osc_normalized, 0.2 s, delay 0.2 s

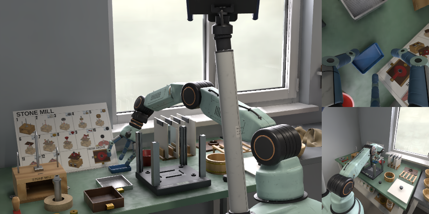R 670 219 58, 7 48 -87, 92 31 25, 81, tips 0 -49 146, 42 24 146, -42 24 146. Base. Camera -1037 1006 665, 85 -49 -20, -51 -86 -2

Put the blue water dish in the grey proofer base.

[0.005, 0.038, -0.068, 0.000, 0.000, 0.000, -0.14, 0.000, 0.000, 0.000, 0.000, 0.000, 0.000, 0.000, 0.000, 0.000, 0.000, 0.000, 0.000]
